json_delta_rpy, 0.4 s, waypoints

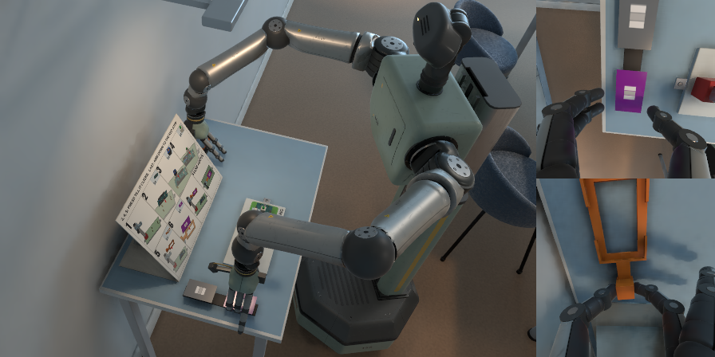R 665 -268 789, 5 16 -99, -97 25 -1, 17, tips 0 -19 144, 23 99 132, 0 16 146, -23 98 133. L 552 317 846, 2 5 -100, -37 -93 -6, 62, tips 0 41 145, 23 -39 147, 0 -39 147, -23 -103 129. Base. Camera 641 858 2037, -14 -62 -78, -99 13 7

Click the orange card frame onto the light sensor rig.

{"right": {"position": {"x": -7.0, "y": -5.9, "z": 81.1}, "grip": 0.02, "thumb": {"thumb_x": 0.0, "thumb_y": 30.6, "thumb_z": -17.2}, "index": {"index_x": 0.0, "index_y": -9.3, "index_z": 6.7}, "middle": {"middle_x": 0.0, "middle_y": -45.0, "middle_z": -31.0}, "ring": {"ring_x": 0.0, "ring_y": -12.0, "ring_z": 7.5}}, "left": {"position": {"x": -0.2, "y": 0.0, "z": 0.3}, "thumb": {"thumb_x": 0.0, "thumb_y": 0.3, "thumb_z": -0.1}, "index": {"index_x": 0.0, "index_y": -0.5, "index_z": -0.3}, "middle": {"middle_x": 0.0, "middle_y": -0.5, "middle_z": -0.3}, "ring": {"ring_x": 0.0, "ring_y": 0.6, "ring_z": 0.2}}, "base": {"forward": 0.0, "left": 0.1, "turn_left": 0.0}}
